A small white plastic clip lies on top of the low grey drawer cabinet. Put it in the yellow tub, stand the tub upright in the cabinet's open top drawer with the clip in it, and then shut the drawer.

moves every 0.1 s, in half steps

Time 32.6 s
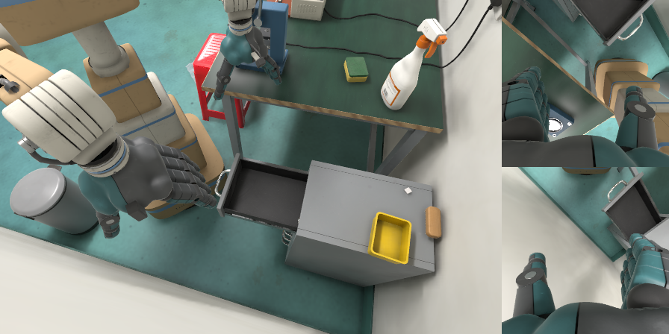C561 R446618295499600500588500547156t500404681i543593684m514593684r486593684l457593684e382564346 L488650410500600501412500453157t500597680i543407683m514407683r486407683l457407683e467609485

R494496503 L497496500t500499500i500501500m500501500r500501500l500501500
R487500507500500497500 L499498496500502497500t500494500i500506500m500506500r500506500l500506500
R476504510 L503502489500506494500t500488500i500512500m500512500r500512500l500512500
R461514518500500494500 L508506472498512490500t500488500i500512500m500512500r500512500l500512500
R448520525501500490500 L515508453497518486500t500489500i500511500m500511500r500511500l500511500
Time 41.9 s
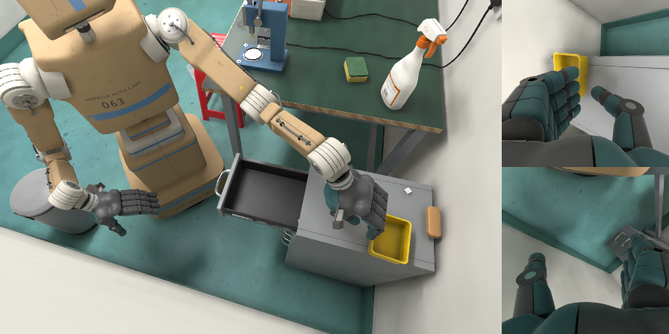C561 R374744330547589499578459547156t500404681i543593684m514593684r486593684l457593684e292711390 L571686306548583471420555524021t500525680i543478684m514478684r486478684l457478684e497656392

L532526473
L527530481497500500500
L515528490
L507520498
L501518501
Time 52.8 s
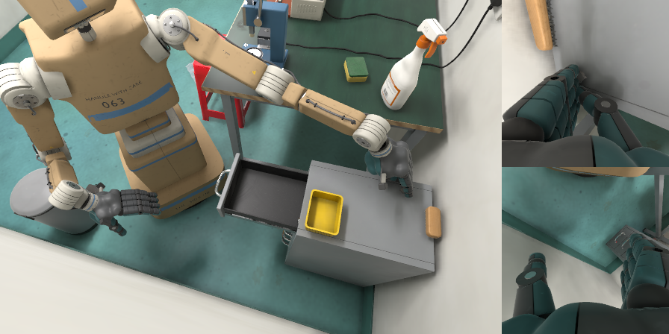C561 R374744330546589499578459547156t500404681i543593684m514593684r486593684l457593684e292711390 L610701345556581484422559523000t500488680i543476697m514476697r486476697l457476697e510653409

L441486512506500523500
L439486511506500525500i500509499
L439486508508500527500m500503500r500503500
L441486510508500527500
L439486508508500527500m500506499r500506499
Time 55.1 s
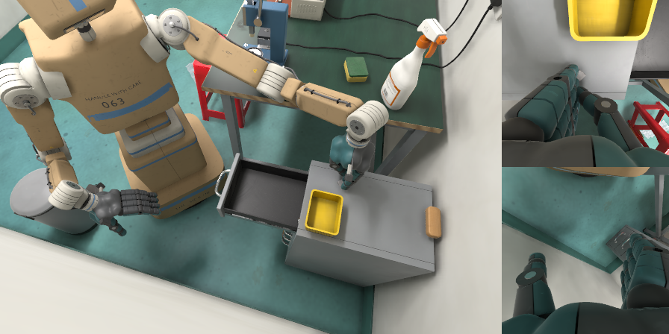C561 R374744330547589499578459547156t500404681i543593684m514593684r486593684l457593684e292711390 L564697352501600500404500528000t500487680i543476697m514476697r486476697l457476697e511653411

Ll500514497
Ll500515497
Ll500516497
Ll500517496
R499492501 L496498501l500518496
R500486500e507492496 Ll500519495e494488489
R499480499e508484497 Li500507499l500520495e490480487
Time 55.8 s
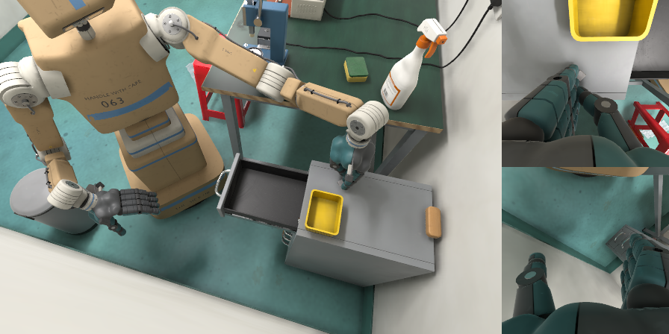C561 R374742330547588499578459548156t500404681i543593684m514593684r486593684l457593684e292710390 L564696352500600500404500528000t500488680i543476697m514476697r486476697l457476697e510652411

R499474499e510480498 Ll500522494e487474488
R497470500e506482494 L497500503i500508499l500513497e490478487
R499464499e511470500 Ll500511498e484464488
R500460500e514462505 Li500509498l500513497e481454485
R499468501500500500500e507478496 Li500509499l500514497e487474488
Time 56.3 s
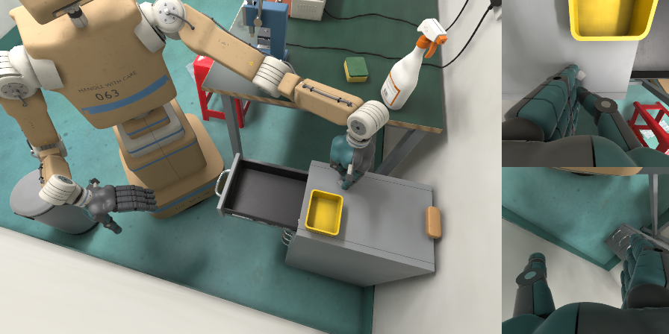C561 R374734330547588499578460547156t500404681i543593684m514593684r486593684l457593684e293703390 L565697352501600500404501528000t500487680i543476697m514476697r486476697l457476697e508646411

R497464500e514460505 Li500508499l500511498e481450482
R500472500e513468507 Li500510498l500513497e483456483
Re508488500 Ll500507499e491478489
R500496497e508486500 Li500511498l500509499e491476489
R499478499e511468505 L496498501500500503500i500513498l500510498e484454482
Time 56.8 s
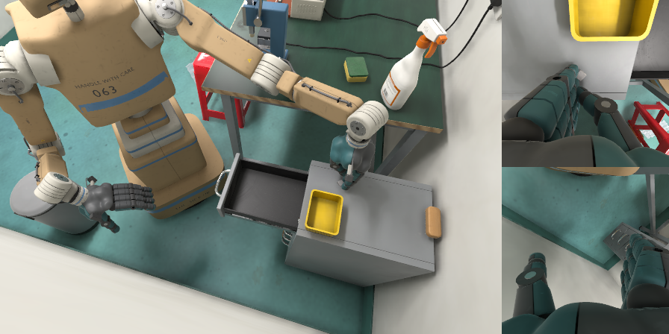C561 R374729329547588499578459548156t500404681i543593684m514593684r486593684l457593684e293700389 L565697352501600500404501528000t500487680i543476697m514476697r486476697l457476697e507644410

R499462501e511462505 Li500514497l500512498e481446479
R497460503e511464503 Li500511498m500509499r500509499l500513498e483450481
R497464500e511464503 L494498503i500509499l500514497e484450482
R497468500e513464504 Ll500516497e484444479
R499472501e511468505 L494496503i500508499l500517496e484442476
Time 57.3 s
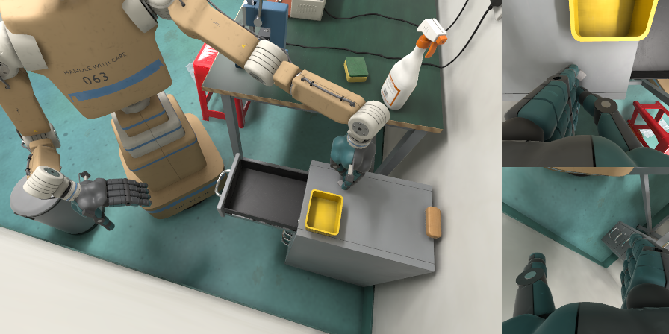C561 R374719330547588499578459548156t500404681i543593684m514593684r486593684l457593684e295690391 L565697352500600500404500528000t500487680i543476697m514476697r486476697l457476697e503630407

R499478501e510476501 Ll500518496e487454479
R497484500e507486498 Li500510498l500520496e491468483
Re506494494 Lt500473479i500508499l500521495
Li500504499m500508499r500508499l500522495
Li500505499l500523494
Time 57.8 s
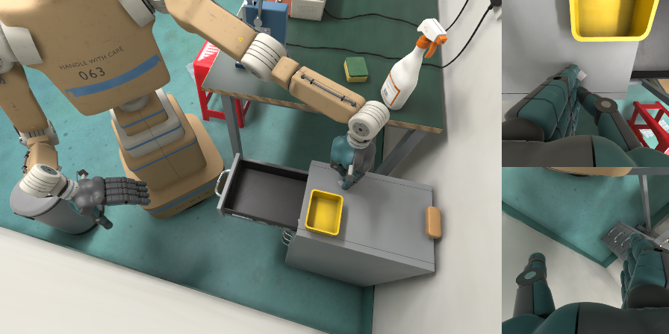C561 R373717330546589499578460548156t500404681i543593684m514593684r486593684l457593684e295686392 L565697352500600500404500528000t500487680i543476697m514476697r486476697l457476697e501624405

Li500507499l500524494
Li500509498l500525493
R499496501 Li500511498l500526493
L485494505i500512498
L469494509i500514497l500527492
L456492516i500516496l500528492
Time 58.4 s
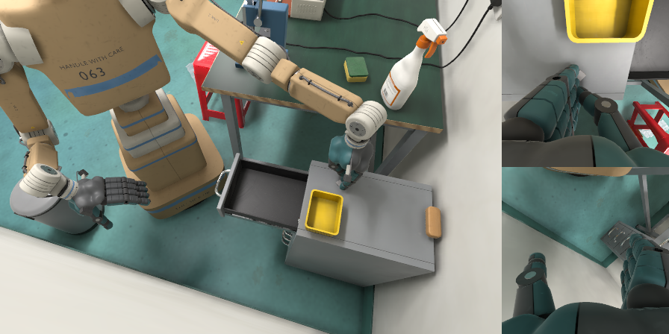C561 R374717330547588499578459548156t500404681i543593684m514593684r486593684l457593684e295686392 L563697352500600500404500528000t500488680i543477697m514477697r486477697l457477697e501630409

L445492519i500518496l500529491
L440492520500498503500i500514497l500515497
L438492518i500510498l500510498
L442492517499500504500i500509498l500508498
L451492514i500509498
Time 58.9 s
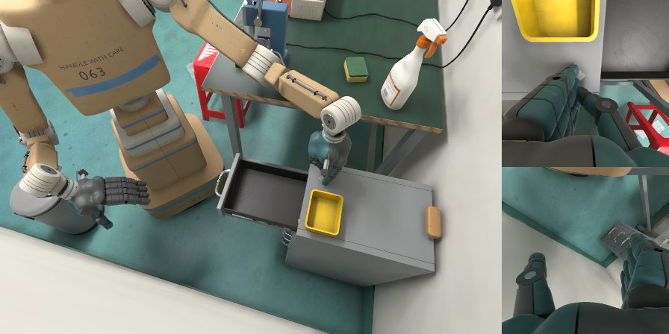C561 R373717330547588499578459548156t500404681i543593684m514593684r486593684l457593684e295686392 L547696357500600500404500528000t500487680i543476697m514476697r486476697l457476697e500646423

L462492511l500509498
L470494508
L483492506
L496486501500500503500
L503484500
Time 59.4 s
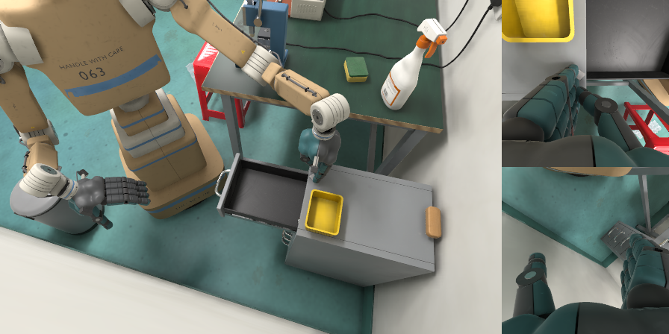C561 R374717330547588499578460548156t500404681i543593684m514593684r486593684l457593684e295686392 L542695359499600500404499528000t500487679i543476697m514476697r486476697l457476697e499649427

L504484499
L504488499
hold
L499494501
hold
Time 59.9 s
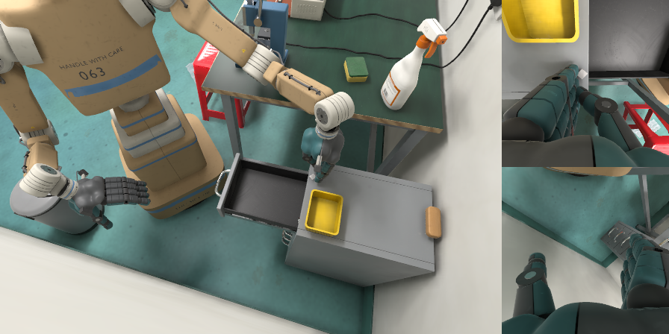C561 R374717330547588499578460548156t500404681i543593684m514593684r486593684l457593684e295686392 L543694358498600500404498528000t500487679i543476697m514476697r486476697l457476697e500647426

hold
R500494500 L497492503
R499484499e507490493 L499482501e496484490
R499470499e507474496 L497468500e494468489
R497458500e508464497 L497452500e493454487
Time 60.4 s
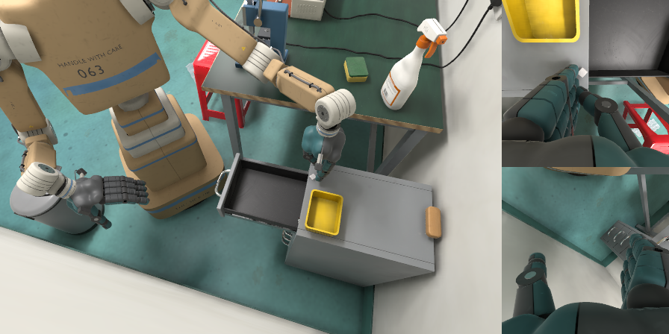C561 R374714329547588499578460548156t500404681i543593684m514593684r486593684l457593684e295683392 L543690358498600500404498528000t500487679i543476697m514476697r486476697l457476697e500644425

R499448501e507460493 L497446503e493450487
R499446501e505460491 L499444501e494448489
R497454500e508460494 L497452500e493452487
R497460500e508462500 L497456500e491454489
R499460501e508462500 L497458500e491454489
